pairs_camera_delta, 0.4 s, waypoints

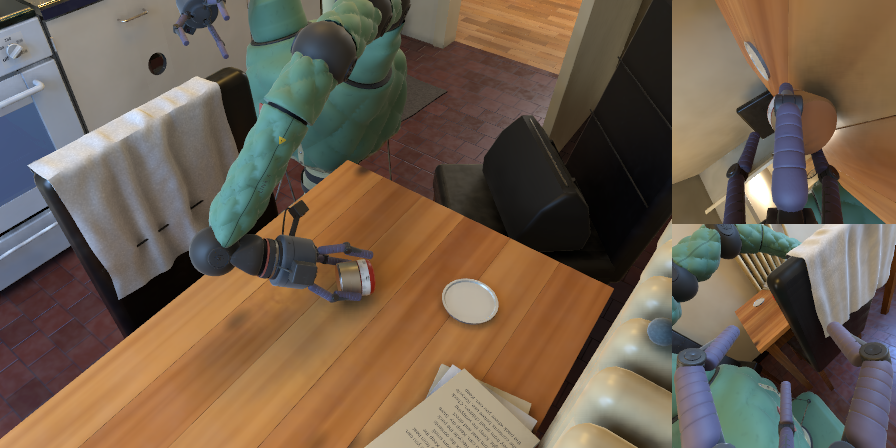R -262 -393 1152, 41 80 -44, -89 25 -37, 102. L 35 81 919, 90 16 40, -39 70 60, 72. Camera 757, -1 -71 -71

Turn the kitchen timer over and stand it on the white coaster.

R: position x=+0 y=+0 z=+0 rotation rx=+0.0 ry=+0.0 rz=+0.0 grip=+1 | L: position x=+2 y=-1 z=+0 rotation rx=-0.9 ry=-2.9 rz=+2.9 grip=+19
